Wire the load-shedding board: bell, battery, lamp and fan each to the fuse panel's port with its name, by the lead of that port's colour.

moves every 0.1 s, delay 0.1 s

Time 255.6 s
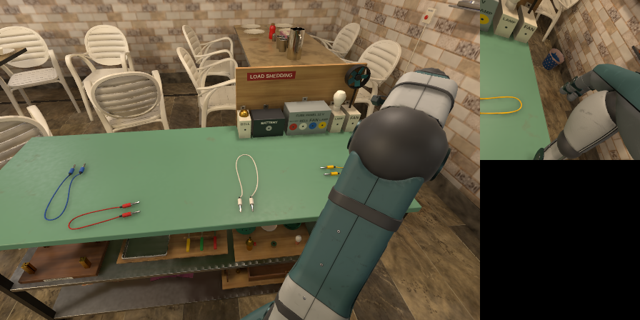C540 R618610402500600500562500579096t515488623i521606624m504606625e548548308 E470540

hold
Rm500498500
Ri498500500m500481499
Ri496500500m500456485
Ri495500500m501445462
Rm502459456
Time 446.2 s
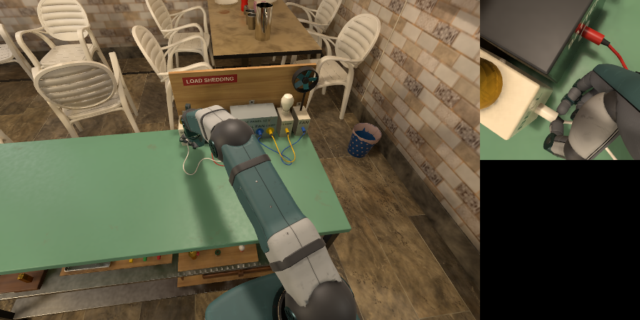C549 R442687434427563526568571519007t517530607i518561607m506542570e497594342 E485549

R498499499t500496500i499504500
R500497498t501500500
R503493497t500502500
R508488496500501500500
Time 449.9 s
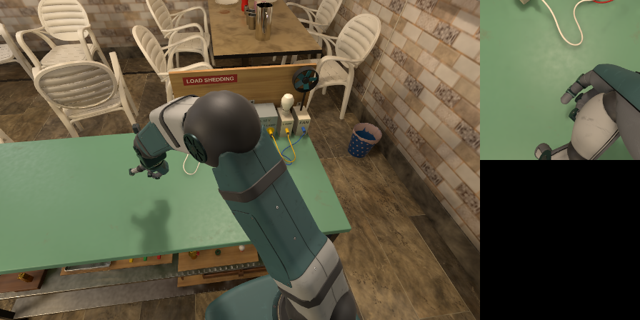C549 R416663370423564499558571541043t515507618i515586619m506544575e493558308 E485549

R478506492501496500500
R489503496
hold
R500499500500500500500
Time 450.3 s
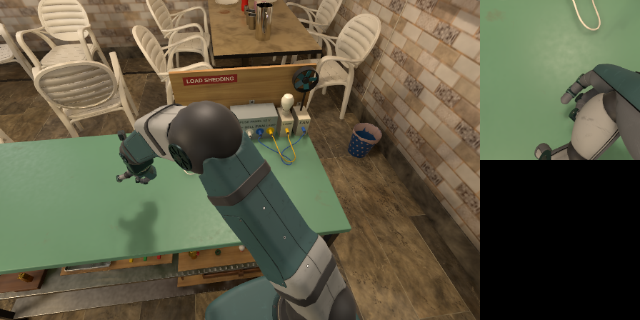C549 R410665368423564496556571544043t515507618i515586619m506544575e490560309 E485549

R500499500
hold
hold
hold
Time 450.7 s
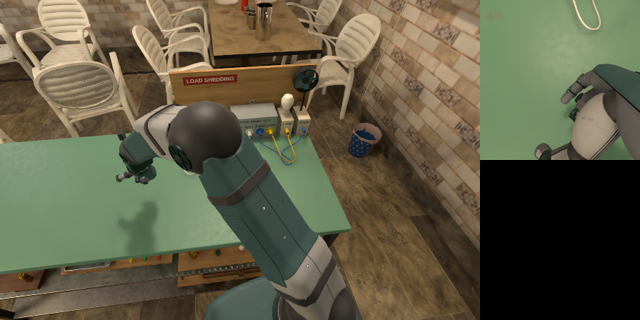C549 R410665368423564496556570544043t515507618i515586619m506544575e490560309 E485549

hold
hold
hold
hold
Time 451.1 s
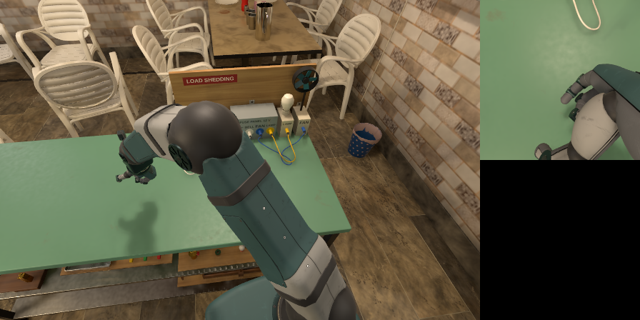C549 R410665368423564496556570544043t515507618i515586619m506544575e490560309 E485549

hold
hold
hold
hold
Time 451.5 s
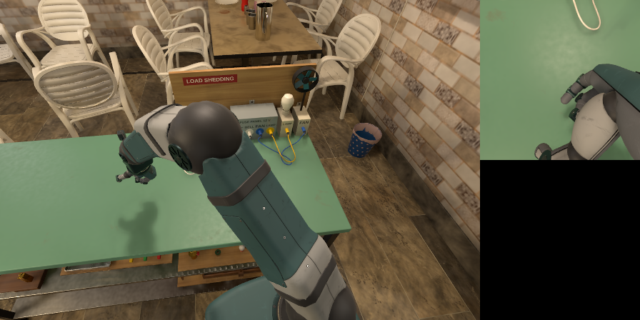C549 R410665368423564496556570544043t515507618i515586619m506544575e490560309 E485549

done
